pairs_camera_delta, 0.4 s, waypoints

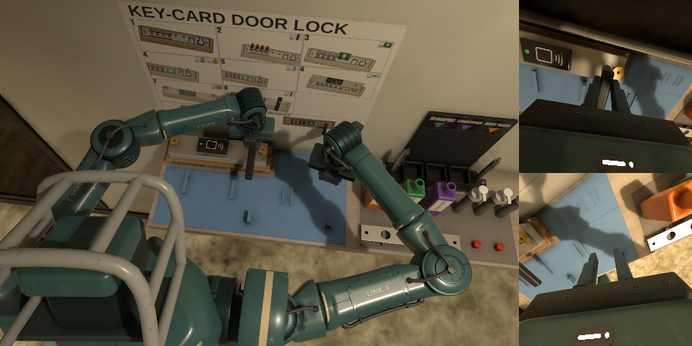R 176 12 973, 4 37 93, 93 33 -18, 29. L -18 -79 1062, 1 36 93, 99 10 -5, 20. Base. Camera 1034, 0 -44 -90

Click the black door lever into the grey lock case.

R: position x=+0 y=+0 z=+0 | L: position x=+0 y=+6 z=+14 rotation rx=+0.2 ry=-0.1 rz=-0.2 grip=-10 | base forward=+0 left=+0 turn_left=+0.0
